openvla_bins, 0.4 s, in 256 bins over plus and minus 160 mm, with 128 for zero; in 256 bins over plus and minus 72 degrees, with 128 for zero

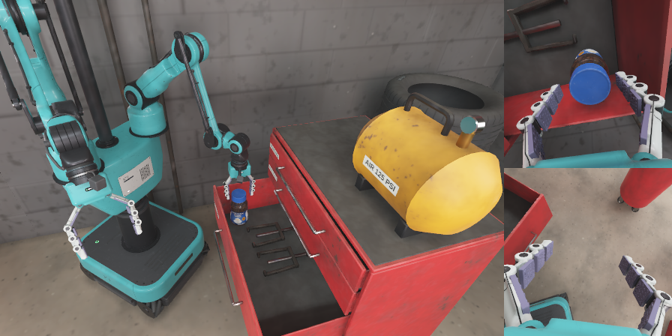R -321 174 695, 32 94 13, -81 34 -48, 108. L -53 111 1295, -2 80 60, -96 15 -23, 90. Camera 1033, 2 -80 -60

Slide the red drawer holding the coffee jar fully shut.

128 128 128 128 128 128 238 128 111 115 128 120 122 199
